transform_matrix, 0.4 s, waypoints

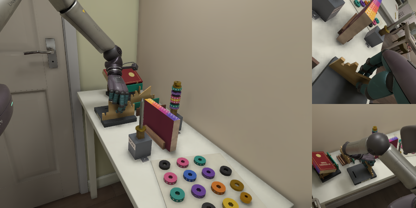R 495 151 59, -17 -7 -98, 15 -99 4, 10, tips 16 33 124, 23 59 126, 7 58 125, -10 43 56, -22 42 51. Camera 325 -567 414, 39 83 -40, 92 -39 8
matrix: 0.974 0.150 -0.168 0.495 0.140 -0.988 -0.068 0.151 -0.176 0.043 -0.983 0.059; gripper: 0.010; thumb: 0.016 0.033 0.124; index: 0.023 0.059 0.126; middle: 0.007 0.058 0.125; ring: -0.010 0.043 0.056; little: -0.022 0.042 0.051

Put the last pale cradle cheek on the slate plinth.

matrix: 0.974 0.150 -0.168 0.496 0.140 -0.988 -0.068 0.150 -0.176 0.043 -0.983 0.069; gripper: 0.016; thumb: 0.015 0.031 0.124; index: 0.023 0.063 0.126; middle: 0.007 0.062 0.125; ring: -0.010 0.039 0.064; little: -0.021 0.039 0.058
